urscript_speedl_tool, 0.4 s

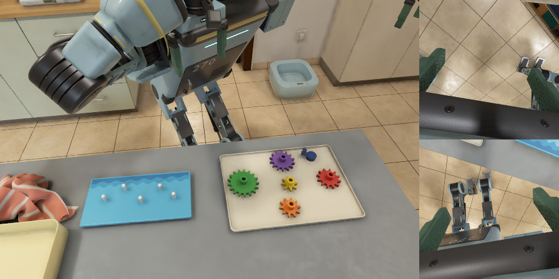R -32 340 541, 0 100 0, -81 0 -59, 110. L 655 410 876, 0 100 0, -81 0 -59, 110. Base. Camera 673, -2 75 66, 100 3 0

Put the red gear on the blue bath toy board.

speedl(in_tool([0.000, 0.000, 0.000, 0.00, 0.00, 0.00]), a=5) # right
rq_move(0) # right
speedl(in_tool([0.000, 0.000, 0.000, 0.00, 0.00, 0.00]), a=5) # left
rq_move(0) # left
set_base([0.040, 0.080, 0.199])
